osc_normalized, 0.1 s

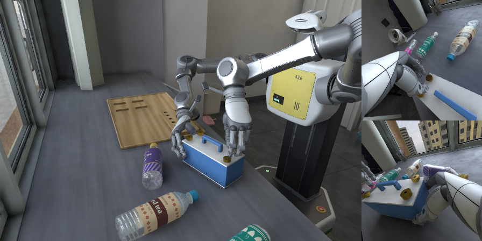R 673 62 40, -17 80 -58, 98 20 0, 85, tips 10 0 134, 26 105 137, 8 98 136, -11 46 60. L 647 227 131, 1 -1 -100, -36 -93 0, 28, tips 15 -28 134, 25 -73 136, 7 -73 136, -11 -44 71. Base. Camera 1076 702 521, -43 -79 -43, -88 48 0

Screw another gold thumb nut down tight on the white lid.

[0.000, 0.000, 0.000, 0.000, 0.000, 0.000, -0.35, 0.000, 0.000, 0.000, 0.000, 0.000, 0.000, 0.000, 0.000, 0.000, 0.000, 0.000, 0.000, -0.043, -0.017, -0.003, -0.005, 0.003, 0.112, 0.46, 0.000, 0.000, 0.000, 0.000, 0.000, 0.000, 0.000, 0.000, 0.000, 0.000, 0.000, 0.000, 0.000, 0.000, 0.000]
